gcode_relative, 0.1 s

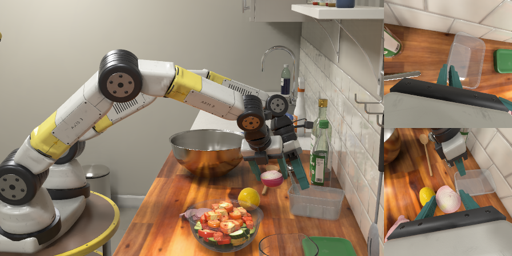R 748 77 129, 25 51 -82, 96 -20 17, 67. L 855 171 66, 37 -28 -88, -22 -95 21, 8. Camera 692 -1373 634, -12 96 -24, 99 12 -1

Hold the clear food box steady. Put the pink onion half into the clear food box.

T1 G91 G1 X19.9 Y5.0 Z-0.2 A0.4 B-0.1 C-1.7 S56.9
T2 G91 G1 X0.1 Y0.4 Z0.0 A0.0 B0.0 C0.0 S0.0
